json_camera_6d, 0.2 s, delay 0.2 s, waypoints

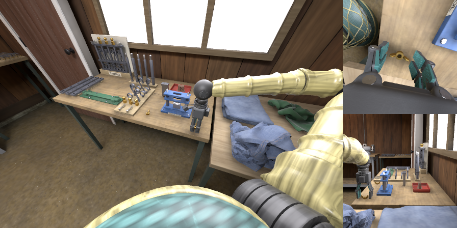R 141 64 656, 0 74 67, 33 -64 70, 64. Base. Head -21 42. Camera 513, 0 -74 -67
{"arm": {"position": [0.141, 0.064, 0.656], "rotation": [-0.942, -0.223, 0.249, 0.335, -0.636, 0.696], "gripper": 0.064}, "base": [0.000, 0.000, 0.000], "head": [-0.375, 0.739]}

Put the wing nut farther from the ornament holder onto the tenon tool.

{"arm": {"position": [0.142, 0.068, 0.660], "rotation": [-0.941, -0.225, 0.251, 0.337, -0.639, 0.691], "gripper": 0.026}, "base": [0.000, 0.000, 0.000], "head": [-0.374, 0.739]}
